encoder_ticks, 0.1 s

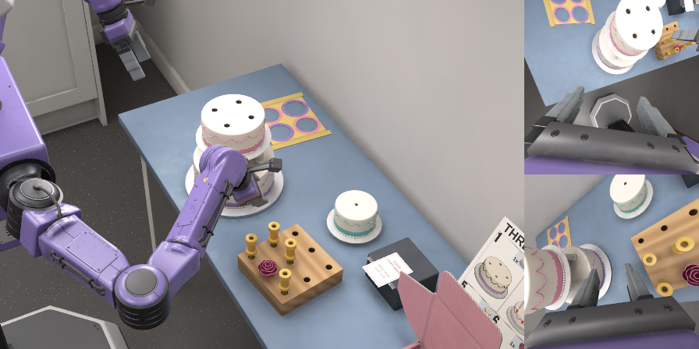R joints 75 72 107 119 57 71 39, 543 -234 174, 51 29 -81, -8 -92 -38, 46. L joints 129 61 79 125 88 89 14, 421 134 318, 26 -33 -91, -44 -88 20, 94. Torso joints 666. Base. Camera -41 -1410 1474, 33 65 -69, 89 -45 1
2899,2868,3266,3399,2695,2853,2496,46,3515,2747,2952,3470,3045,3058,2207,94,666,0,0,2048

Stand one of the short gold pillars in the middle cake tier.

2934,2841,3220,3343,2652,2934,2339,46,3604,2745,2952,3538,2997,3169,2215,94,666,0,0,2048
